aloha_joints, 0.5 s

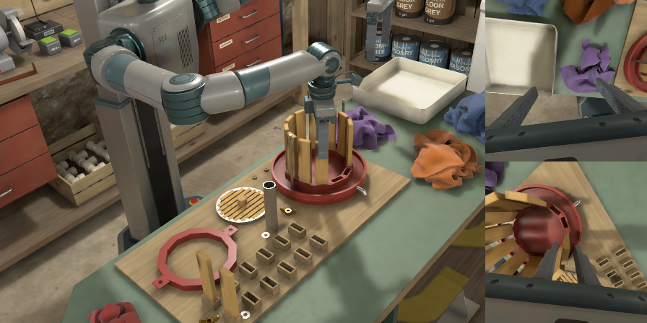R joints 97 26 -92 83 -84 91 27, 680 -128 166, 0 0 -100, 51 -86 0, 34. L joints 109 45 -97 83 102 -97 38, 666 340 257, 0 0 -100, 0 -100 0, 128. Torso joints 654. Base. Camera 1143 -1193 967, -46 68 -58, 86 51 -9
[1.895, 0.789, -1.697, 1.457, 1.784, -1.698, 0.668, 1.00, 1.692, 0.449, -1.610, 1.455, -1.462, 1.594, 0.476, 0.27, 0.654, 0.000, 0.000, 0.000]

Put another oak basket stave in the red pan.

[1.895, 0.789, -1.697, 1.458, 1.784, -1.698, 0.668, 1.00, 1.760, 0.472, -1.578, 1.436, -1.412, 1.669, 0.442, 0.27, 0.654, 0.000, 0.000, 0.000]
